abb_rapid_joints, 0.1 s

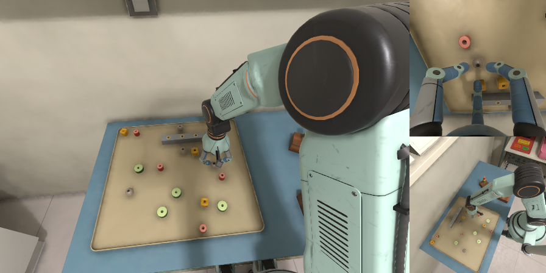R joints -16 22 112 -4 37 -38, 410 123 867, 0 0 -100, 55 84 0, 37, tips 0 -27 146, 23 13 146, -23 13 146. Torso joints 228. Base. Camera 50 201 1469, 61 -7 -79, -11 -99 0
MoveAbsJ [-15.9,21.5,112.4,-4.2,36.8,-37.7], vmax, fine, tool0;
g_MoveTo 37.2;
Set_thumb [0.0,-26.9,146.3];
Set_index [23.0,13.2,146.4];
Set_middle [-23.0,13.1,146.4];
Set_torso [228.5];
Set_base [0.0,0.0,0.0];

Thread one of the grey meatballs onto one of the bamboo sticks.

MoveAbsJ [-15.7,24.6,113.0,-4.6,33.0,-37.4], vmax, fine, tool0;
g_MoveTo 37.1;
Set_thumb [0.0,-26.9,146.2];
Set_index [23.4,13.0,146.4];
Set_middle [-23.1,13.1,146.4];
Set_base [-0.1,-0.2,0.0];
